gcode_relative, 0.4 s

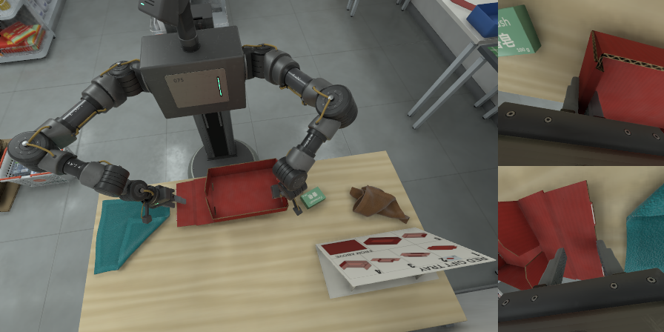R 480 -163 78, -1 45 -89, -1 -89 -45, 50. L 503 267 73, -26 0 -97, 0 -100 0, 9. Base. Camera 826 97 995, -45 5 -89, 16 99 -2

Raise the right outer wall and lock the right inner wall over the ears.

T1 G91 G1 X-5.8 Y-2.6 Z-14.1 A2.2 B-0.5 C-0.2 S49.6
T2 G91 G1 X0.0 Y0.0 Z0.0 A0.0 B0.0 C0.0 S4.1
